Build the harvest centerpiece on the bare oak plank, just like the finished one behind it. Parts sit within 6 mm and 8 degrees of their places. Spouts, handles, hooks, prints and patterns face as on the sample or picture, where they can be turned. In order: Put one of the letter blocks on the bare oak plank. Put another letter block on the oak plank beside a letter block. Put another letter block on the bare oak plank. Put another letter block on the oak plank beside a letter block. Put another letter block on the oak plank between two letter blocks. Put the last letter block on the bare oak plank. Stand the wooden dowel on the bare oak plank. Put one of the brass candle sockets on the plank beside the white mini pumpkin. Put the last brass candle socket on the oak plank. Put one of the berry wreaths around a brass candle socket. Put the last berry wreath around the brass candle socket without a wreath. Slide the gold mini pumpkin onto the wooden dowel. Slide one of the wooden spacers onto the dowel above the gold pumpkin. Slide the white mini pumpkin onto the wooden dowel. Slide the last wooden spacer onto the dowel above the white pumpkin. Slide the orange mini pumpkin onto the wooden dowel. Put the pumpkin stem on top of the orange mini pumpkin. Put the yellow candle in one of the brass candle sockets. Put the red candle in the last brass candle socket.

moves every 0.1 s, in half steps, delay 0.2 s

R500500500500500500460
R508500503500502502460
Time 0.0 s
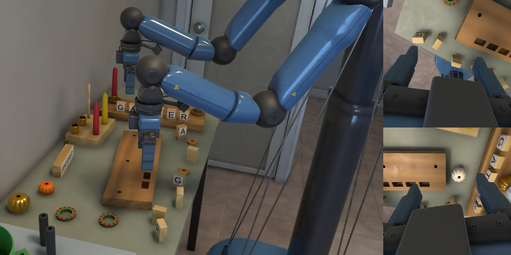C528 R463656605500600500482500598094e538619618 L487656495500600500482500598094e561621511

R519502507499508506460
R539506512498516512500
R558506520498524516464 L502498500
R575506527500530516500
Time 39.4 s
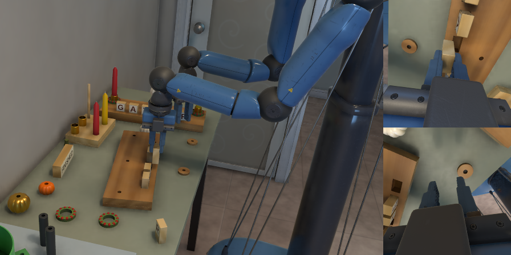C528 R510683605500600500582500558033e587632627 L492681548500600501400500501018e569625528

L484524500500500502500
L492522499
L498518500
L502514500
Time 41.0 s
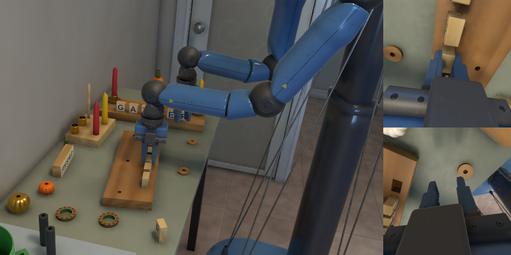C528 R510683605500600500582500558033e587632627 L487692548500600500400500501018e564622529

hold
hold
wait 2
R508498513500504500500 L500482500
R520500529500510500500 L500464498500500500507
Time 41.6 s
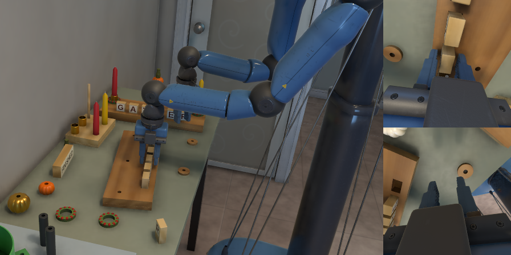C528 R510683605500600500582500558033e587632627 L487693548500600500400500501032e564622529

R537500550500518500500 L503454490
R549498566500524500500 L507452477500498500500
R549498567500524500500 L513468449500492500500
R542500558500522500500 L517488422500488500500
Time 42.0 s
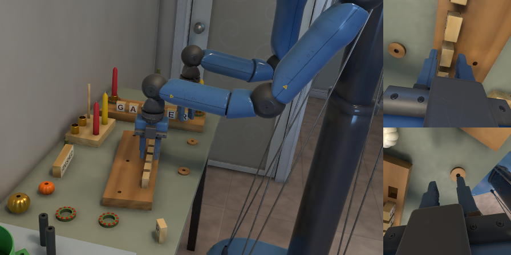C528 R515683612500600500586500551033e593632628 L487686547500600500400500501032e565623529

R531500539502516500500 L520496402500486500500
R517500523502508500500 L521496394500484498500
R507500511502504500500 L521496394498484498500
L519496396498484500500
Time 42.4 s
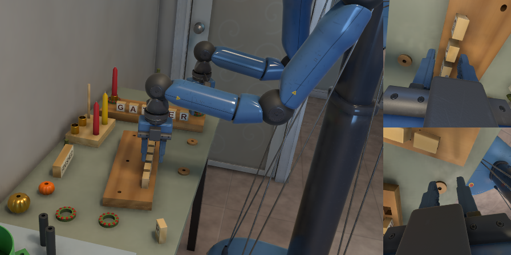C528 R524683624500600499593500537033e604630626 L490681531499600501400499493039e570626523

R500500500500500500500 L521496394498484500500
L523496394498484500500
L521496394500484500500
L521496396500484500500
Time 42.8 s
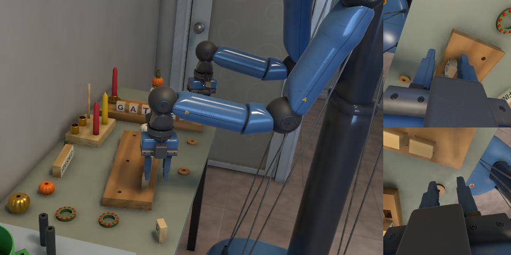C528 R525683625500600500594500535033e605630626 L495681507500600500402500481039e574627516

L517496407498486500500
L515498421498490500500
L512498445498492500500
L506498469
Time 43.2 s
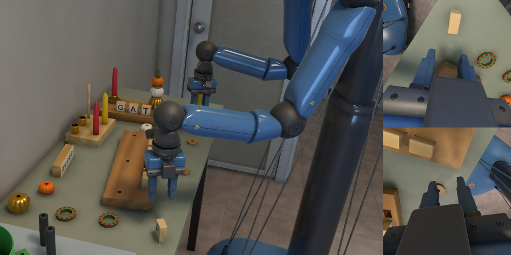C528 R525683625500600500594500535033e605630626 L500680484500600501405500469039e575627510

L502498486498498500500
hold
hold
L500516502
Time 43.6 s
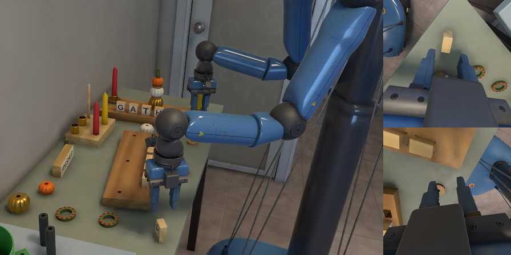C528 R525683625500600500594500535033e605630626 L501680476500600500406500465039e575626507

L502536500
L502556500
L500566500
L500552500
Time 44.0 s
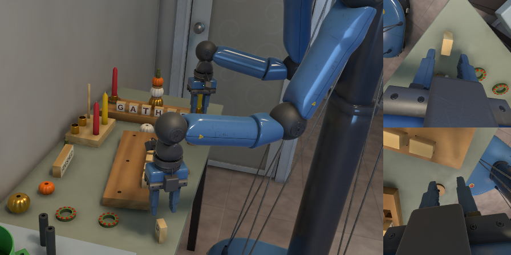C528 R525683625500600500594500535033e605630626 L501684476500600500406500465039e575626507

L500530500500500500475
L500516500
L500506500
hold
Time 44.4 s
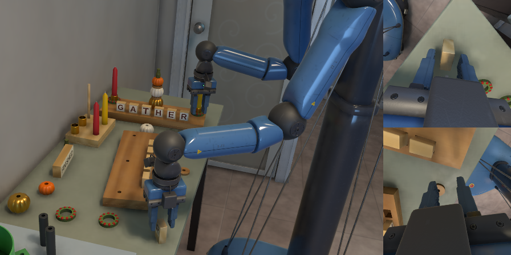C528 R525683625500600500594500535033e605630626 L501695476500600500406500465039e574626507

hold
L500500500
hold
hold
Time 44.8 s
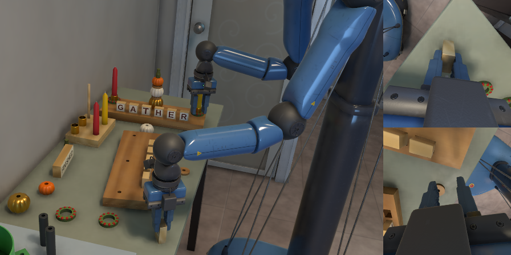C528 R525683625500600500594500535033e605630626 L501696476500600500406500465019e574626507

L500500500500500500494
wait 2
L502484502
L501466508500506500500
L498456530500526500500
L498456554498548500500
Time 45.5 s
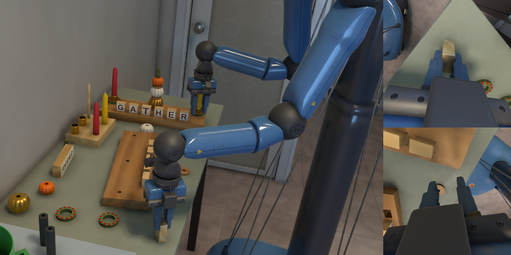C528 R525683625500600500594500535033e605630626 L501693476500600500406500466018e574626507

L498466574498564500500
L496474584498574500500
L498478589498576500500
L496480588498576500500
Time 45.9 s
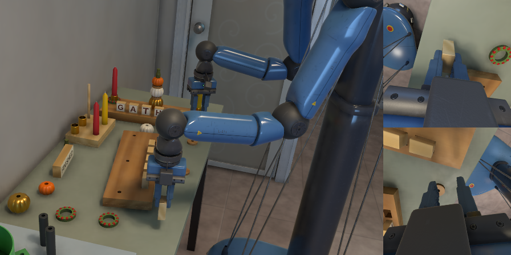C528 R525683625500600500594500535033e605630626 L501685489500600498400500505018e577628512

L496480588498578500500
L493476590498576500500
L493476590500576500500
L491478590500576502500
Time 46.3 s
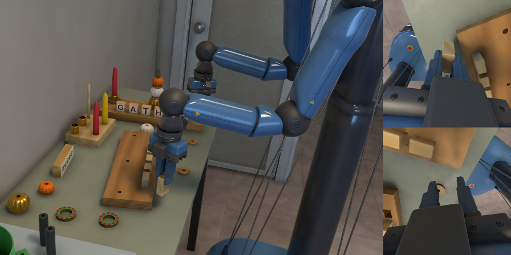C528 R525683625500600500594500535033e605630626 L500680509498600496421501561018e580629517

L489482591499576504500
L487484591499578504500
L485486591499578504500
L485486593501576504500
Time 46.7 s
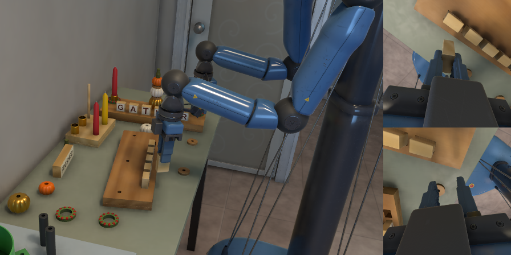C528 R525683625500600500594500535033e605630626 L498676530494600497468501595018e580629522

L485488593502576502500
L485488593502576502500
L485490593504576503500
L485492593504578503500
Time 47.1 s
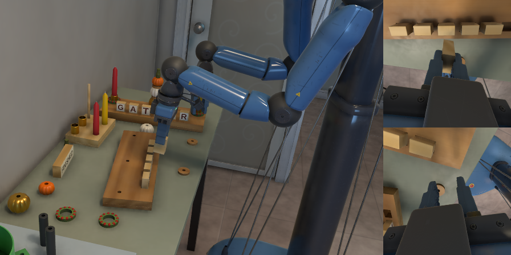C528 R525683625500600500594500535033e605630626 L494673551492600502527500596018e576627527

L485496589502578500500
L488502585500576498500
L487508579498576498500
L486516569494576499500
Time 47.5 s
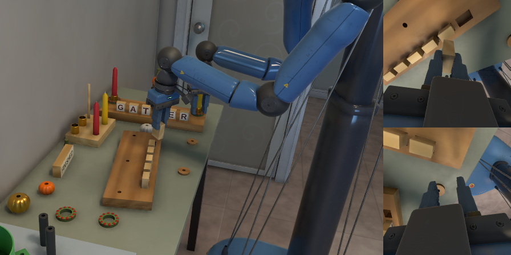C528 R525683625500600500594500535033e605630626 L491672571495600508577499564018e569624534

L489524551492568499500
L490530531490556501500
L492526515492540501500
L495518505494524501500
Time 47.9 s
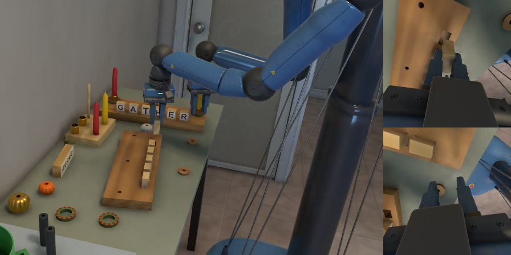C528 R525683626500600500594500535033e605630626 L489676585500600504599499514018e560617543

L496508499
L498502500500502500500
L500500500500500500500
hold
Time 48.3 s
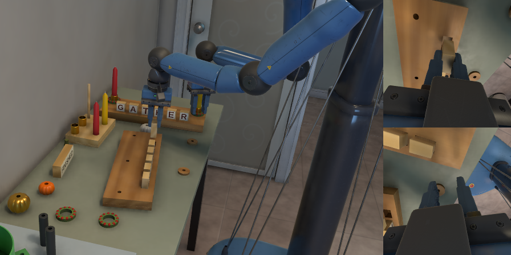C528 R525683625500600500594500535033e605630626 L487680586500600500600500499018e557614547

L502502498
L501510494
L499522490
L499528492
L501526496
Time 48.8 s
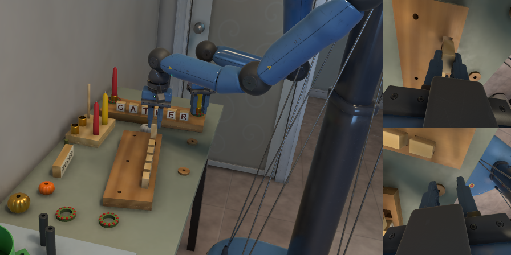C528 R525683625500600500594500535033e605630626 L487681585500600500600500499018e557614546

L500520500
L500516500
L500514500
L500512500
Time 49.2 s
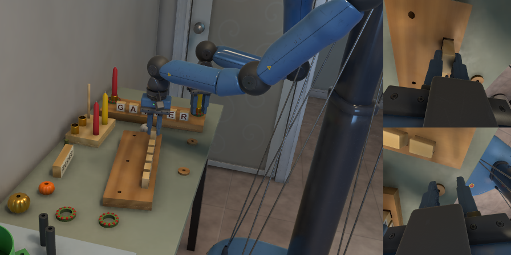C528 R525683625500600500594500535033e605630626 L487687584500600500600500499018e557614546

L500506500
hold
hold
L500506500
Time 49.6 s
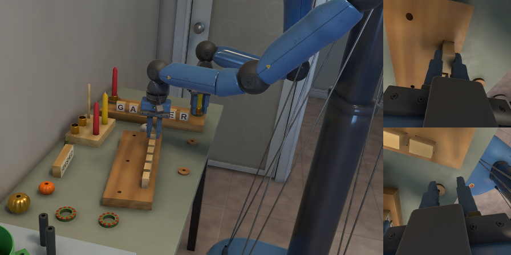C528 R525683625500600500594500535033e605630626 L487689584500600500600500499018e556614547

L500512500
L500512500
L500510500500500500514
L500506500
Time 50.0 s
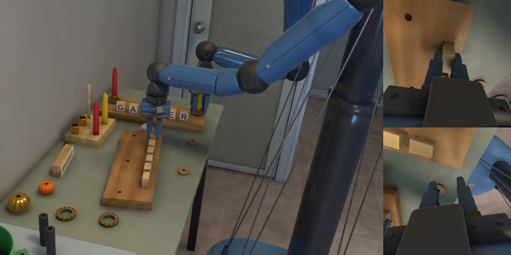C528 R525683625500600500594500535033e605630626 L487691584500600500600500499018e556613547

hold
hold
hold
hold
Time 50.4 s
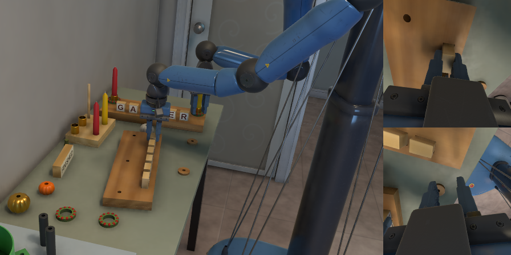C528 R525683625500600500594500535033e605630626 L487692584500600500600500499018e555613547

hold
hold
R484496500502494500497 L502484500
R464490501504488501500 L502468500
R437482499506478503500 L505456495502496500500
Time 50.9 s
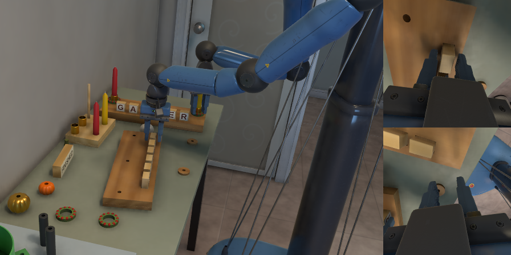C528 R525683625500600500594500535033e605630626 L487692584500600500600500499032e555613547

R415476498508470503500 L510454485504488501500
R404474497507466505500 L527470465508472499500
R399472498507466505500 L546488446514456500500
R399470498507466507500 L556498431516444504500
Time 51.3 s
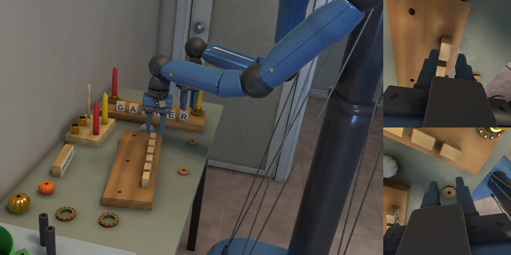C528 R512679625498600504587500550030e592632626 L489684583499600502600501503032e559616544

R400470496507464507500 L561500426517438506500
R400470496507464509500 L561500424517438506500
R400470496507466509500 L559500424517438508500
R399472498507466509500 L557502423514436512500
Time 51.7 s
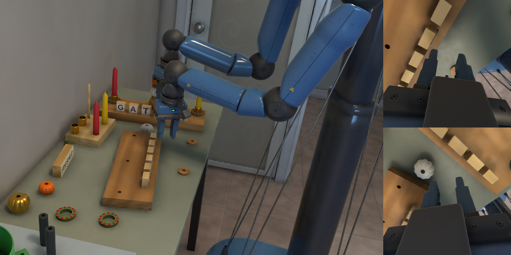C528 R489673625492599508570500571030e572631625 L500682569493599512591501542032e577628531

R397472498505464509500 L556502421512436514500
R398472496505464509500 L556502419512438516500
R400470496505466511500 L555500423510440516500
R400470496503466510500 L548500432506448515500
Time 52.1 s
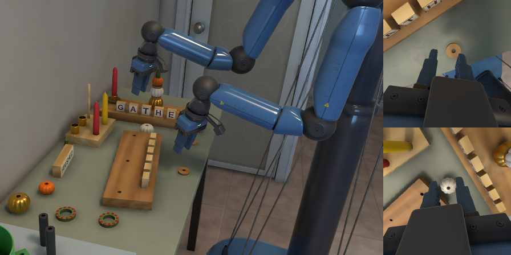C528 R466667624483598509548500588030e554627624 L512682552477596517561500579032e603632520

R402472496503466510500 L538500443504458513500
R410476495501470510500 L526500459503470508500
R424482495501474508500 L515500478499482504500
R446488496501482506500 L507500491500492502500
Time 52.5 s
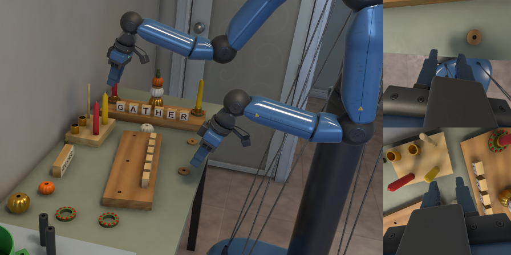C528 R444660623474596506523500597030e537619624 L523682536461591510525500597032e625630516

R470492498499490504500
R488494498
R498498500500498502500 L502500500
hold
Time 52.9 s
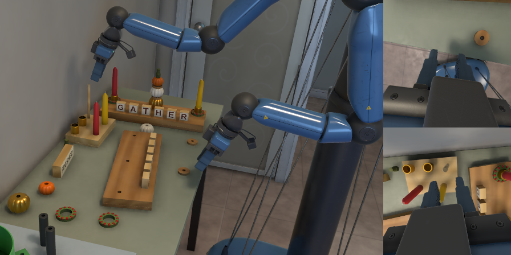C528 R431658623470595503509500600030e528612624 L525682533458591507517500599032e629629516

hold
R496510501
R490526501
R484546500
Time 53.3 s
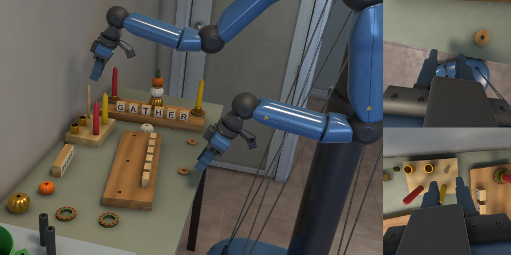C528 R431657623469595502508500600030e528612624 L525682533458591507517500599032e629629516

R480560501
R482560501
R484552502
R488536502
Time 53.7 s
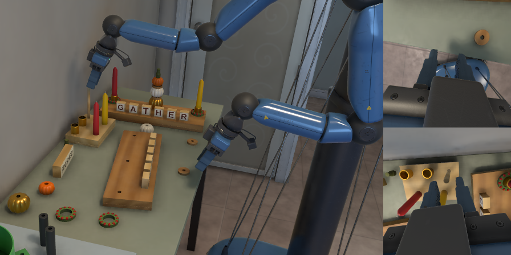C528 R427667623469595502508500600030e525610624 L525682533458591507517500599032e629629516

R494520501500500500470
R498512500
R498504500
R498500500
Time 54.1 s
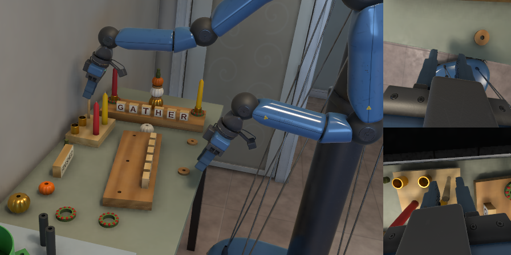C528 R424676623469595502508500600030e521606624 L525682533458591507517500599032e629629516

hold
hold
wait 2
R500484500
R502466498
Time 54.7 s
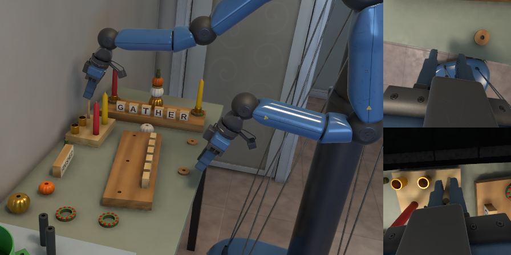C528 R424677623469595502508500600013e521606624 L525682533458591507517500599032e629629516

R505450495
R508442485
R521450463500496502500
R537464441502492502500
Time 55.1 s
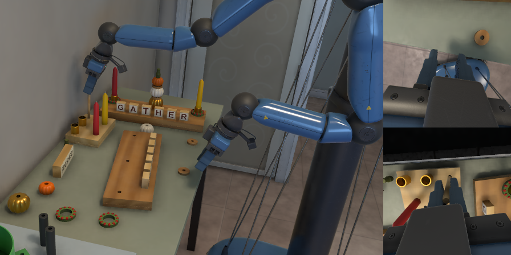C528 R424670623469595502508500600013e522607624 L525682533458591507517500599032e629629516

R554480429502492502500
R567490425502492500500 L500500498
R577498428502490498500
R578502430500490498500
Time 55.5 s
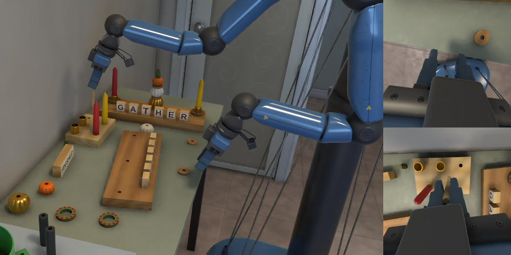C528 R432661611467594501503500600013e530614619 L525682533458591507517500599032e629629516

R575506426500490498500
R570508419500490498500
R564508416498490498500
R563508414498490498500
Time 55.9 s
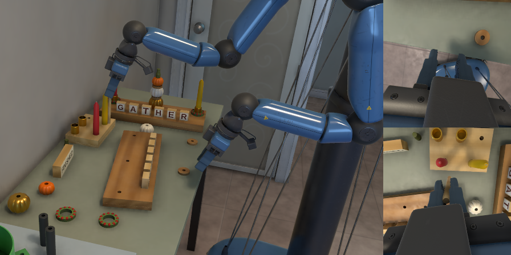C528 R449661595468595500496498600013e543622615 L525682533458591507517500599032e629629516

R563508412498490500500
R558506415498490502500
R553506425498492500500
R545504438498492500500
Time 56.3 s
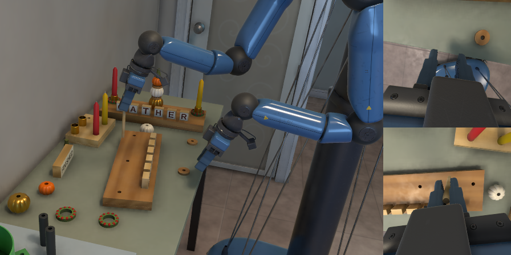C528 R463663575469595497488499599013e552625610 L525682533458591507517500599032e629629516

R530504458
R518502474500496500500
R508500487
hold
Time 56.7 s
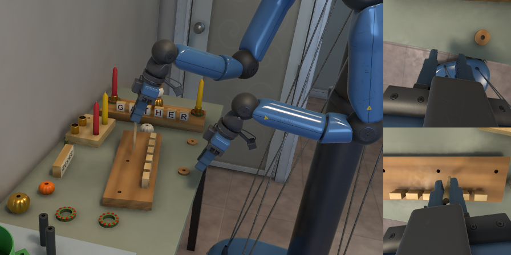C528 R473664561468595495483500599013e557626607 L525682533458591507517500599032e629629516

hold
hold
R489502490
R481504477
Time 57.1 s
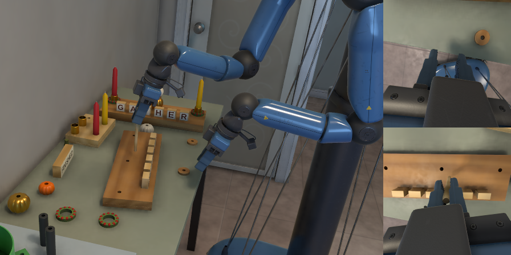C528 R474664560468595495482500598013e557626607 L525682533458591507517500599032e629629516

R478512473
R477520475
R486522484
R497520495
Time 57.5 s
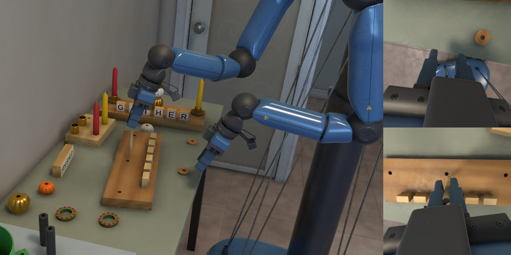C528 R470667555469595495482499598013e554624604 L525682533458591507517500599032e629629516

R502516500
R502516502
R502518502
R500518500
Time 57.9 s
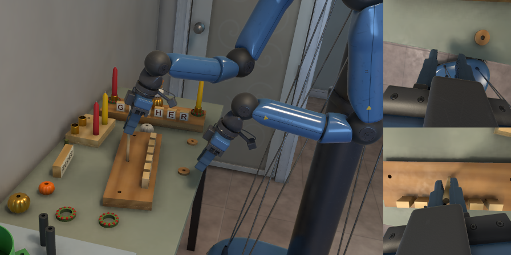C528 R469671554468595494482500598013e552623603 L525682533458591507517500599032e629629516

R500516500
hold
hold
R502516502
R502522502
